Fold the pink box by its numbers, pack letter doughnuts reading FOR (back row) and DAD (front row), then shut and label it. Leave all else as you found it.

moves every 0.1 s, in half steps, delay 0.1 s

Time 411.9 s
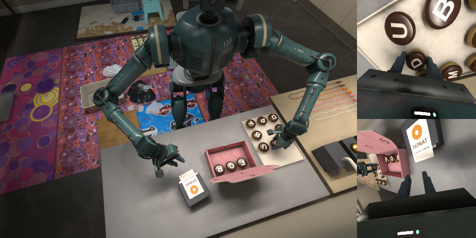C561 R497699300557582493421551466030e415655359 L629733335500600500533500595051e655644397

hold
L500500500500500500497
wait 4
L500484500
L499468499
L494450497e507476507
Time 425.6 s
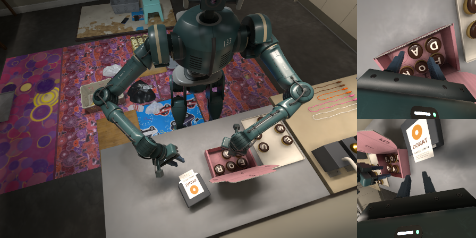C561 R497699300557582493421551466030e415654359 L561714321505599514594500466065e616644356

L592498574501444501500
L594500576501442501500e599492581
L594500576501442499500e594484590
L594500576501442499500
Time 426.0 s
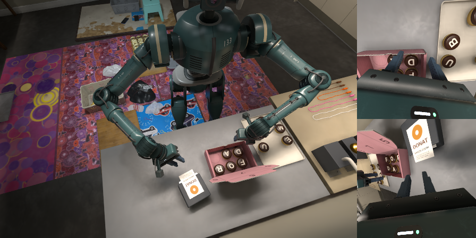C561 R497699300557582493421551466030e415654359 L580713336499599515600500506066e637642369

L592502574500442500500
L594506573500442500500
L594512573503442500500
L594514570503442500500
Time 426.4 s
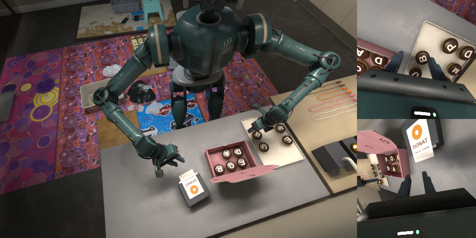C561 R497699300557582493421551465030e415654359 L600714352492599513588501547066e654639393

L596516570501442499500
L596518570500442500500
L596518570500442500500
L592518566501444499500
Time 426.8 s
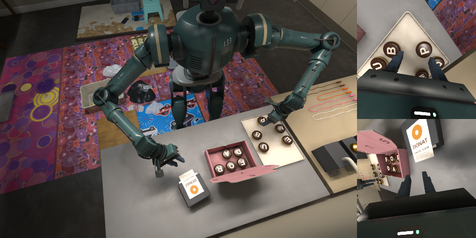C561 R497699300557582493421551465030e415654359 L620718366487599509560501580066e661634419

L576514556501454499500
L559512543501466499500
L533506523500482500500
L512502508500494500500
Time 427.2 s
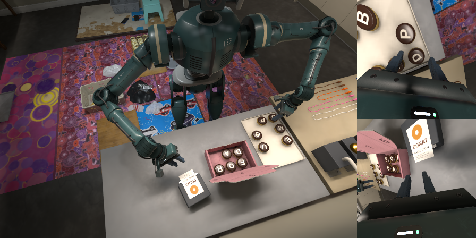C561 R497699300557582493421551466030e415654359 L635720377485599505533500594066e660628436

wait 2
L499500499
hold
L499500499
L499500499
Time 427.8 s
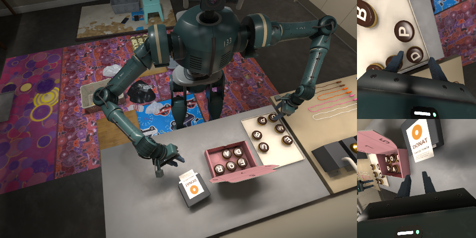C561 R497699300557582493421551466030e415654359 L636720377485599505532500595066e660628437

hold
hold
L500516497
L500532497500502500500
L501542499
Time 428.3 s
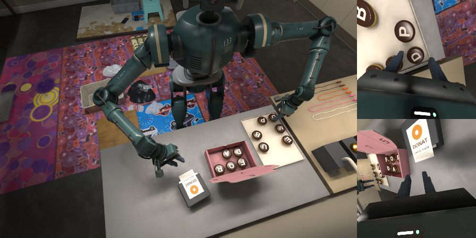C561 R497699300557582493421551465030e415654359 L636723377485599505532500595066e660628436

L501546499
L500540500
L500528500
L501514499
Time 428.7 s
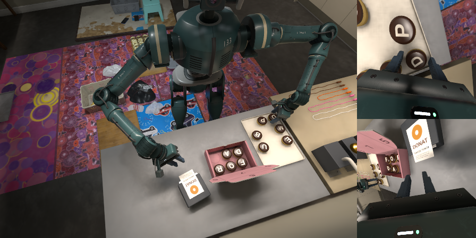C561 R497699300557582493421551466030e415654359 L636731377485599505533500594066e661631431

hold
L500500500
L499500501500502500483
hold
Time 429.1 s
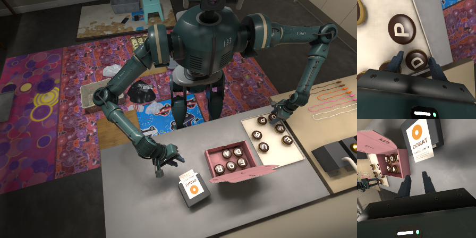C561 R497699300557582493421551466030e415654359 L636732376485599505533500594066e661632430

L500500500500500500500
hold
hold
hold
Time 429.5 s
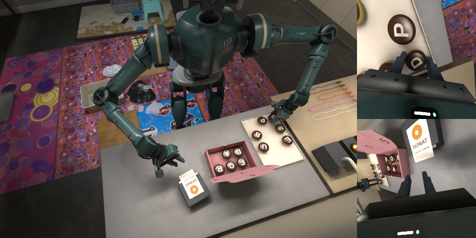C561 R497699300557582493421551466030e415654359 L636732376485599505533500594052e661632430

hold
hold
L500500500500500500497
hold
L501500501
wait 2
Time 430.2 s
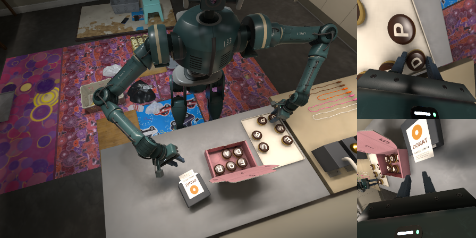C561 R497699300557582493421551466030e415654359 L636732377485599505533500594049e661632431

L500500500500500500496
L500500500500500500490
L500496500
L500484500
L500484500500500500503
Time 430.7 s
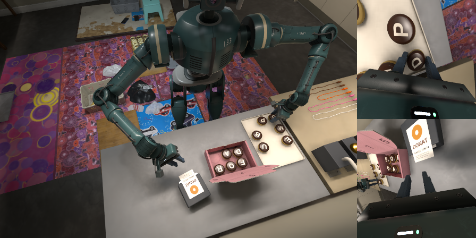C561 R497699300557582493421551466030e415654359 L636732377485599505533500594045e661631431

hold
hold
L488460489
L471424475500502500500
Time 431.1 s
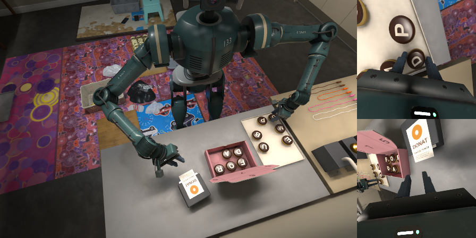C561 R497699300557582493421551466030e415654359 L636730377485599505534500594048e661631432

L440432453500506500500
L411462434500508500500
L395478422500508500500
L391482420500508500500
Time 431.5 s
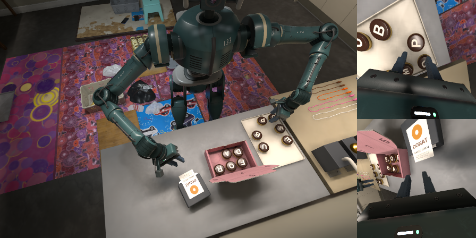C561 R497699300557582493421551466030e415654359 L624718368485599506537500593048e661632427

L391484423500508500500e480534382
L391484423500508500500e469528376
L392488425500508500500
L388494426500510500500
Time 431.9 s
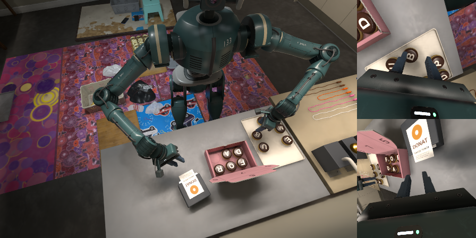C561 R497699300556582493421551465030e415654359 L601714351486599507542500591048e657640402

L388500426499510501500
L387502428499508501500
L387504428499508501500e411518399
L387506428499508499500e400514405
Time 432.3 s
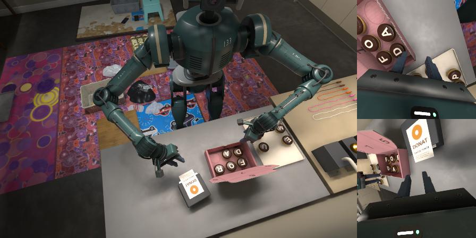C561 R497699300556582493421551466030e415654359 L577713336486599508548500588048e643646378

L388506429499508499500e396512417
L388504432499508501500e392512430
L407504441499508501500e405508448
L431504456499506501500
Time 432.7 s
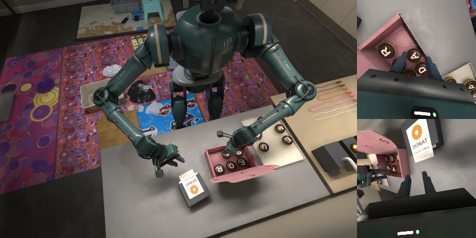C561 R497699300556582493421551466030e415654359 L553714321487599509553499585048e621648359

L464502477
L488500492
hold
hold
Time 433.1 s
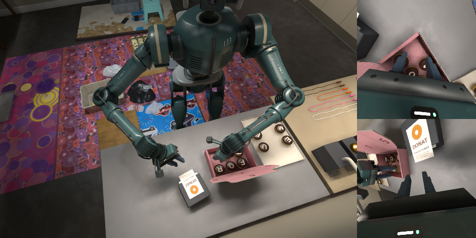C561 R497699300557582493421551466030e415654359 L543715315487599509555500583048e611649355

hold
L524500515500498500518
L553498534500496500500
L582496551500494500500
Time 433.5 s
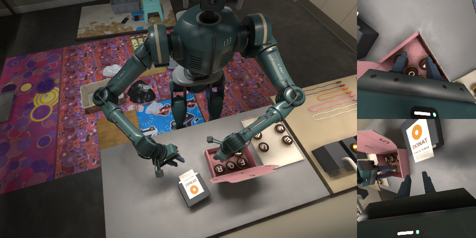C561 R497699300557582493421551466030e415654359 L545715316487599509555500584051e613649356

L599496561500492500500
L609496568500492500500e605482573
L609496571501492499500
L609494571503492500500
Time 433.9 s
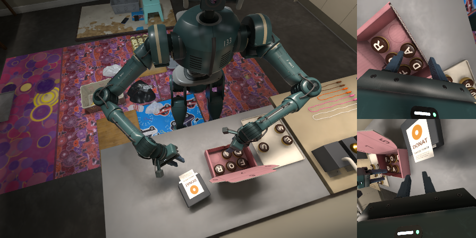C561 R497699300557582493421551466030e415654359 L565714328486599507550501586066e633647368

L608496570503492500500
L608498570500492500500
L608500570500492500500
L608504573503492500500
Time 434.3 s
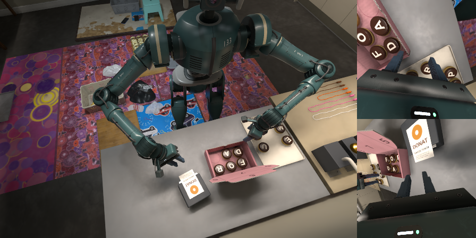C561 R497699300557582493421551466030e415654359 L588713343486599506545501589066e651643389

L606506574503492500500
L605508575501492499500
L604510577500492500500
L604512574500492500500
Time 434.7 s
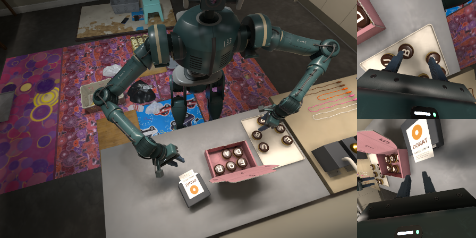C561 R497699300557582493421551466030e415654359 L611714358485599506539500592066e660637414

L601510571501492499500
L585508562501492499500
L563506547500494500500
L535504525
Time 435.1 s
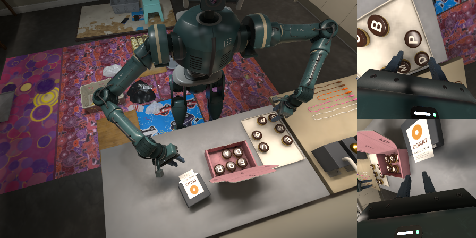C561 R497699300557582493421551465030e415654359 L632716373485599505534500594066e661628435

L513502507
hold
hold
hold
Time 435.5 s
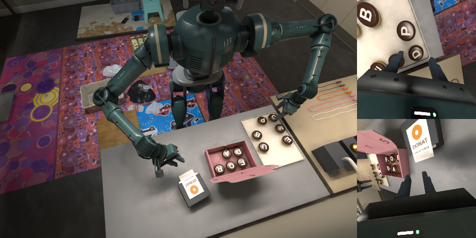C561 R497699300557582493421551466030e415654359 L636717376485599505533500594066e660626438

L500512500
L501528501
L501542501
L501548501500498500500
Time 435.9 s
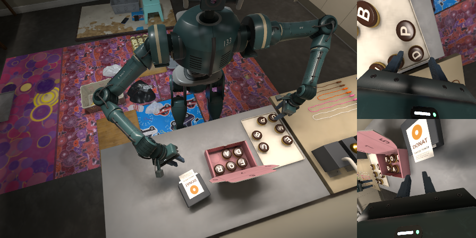C561 R497699300557582493421551466030e415654359 L636720376485599505533500594066e660627437

L501548501
L501542501
L500532500
L500522500
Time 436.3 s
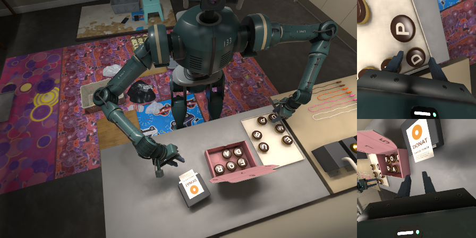C561 R497699300557582493421551466030e415654359 L637730377485599505532500595066e661630432

L500512500
hold
hold
L500500500500500500482
